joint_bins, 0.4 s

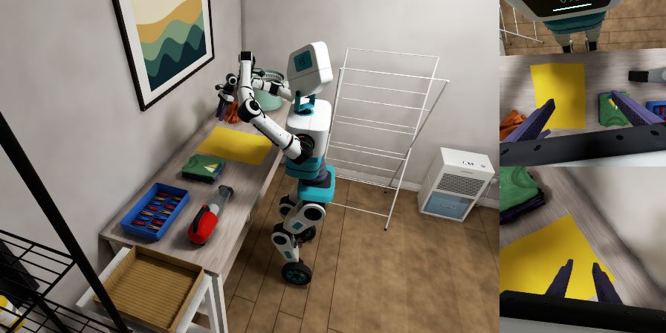R joints 88 43 -70 75 88 -85 -10, 621 -238 150, 29 26 -92, 67 -74 0, 44. L joints 127 5 -77 70 -57 115 -104, 373 -4 371, 0 0 -100, 0 100 0, 128. Torso joints 335. Base. Camera 4 1384 1111, 19 -76 -62, -97 -24 0

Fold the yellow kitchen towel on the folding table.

128 127 128 128 128 128 128 88 128 129 128 129 128 128 128 255 128 128 128 103
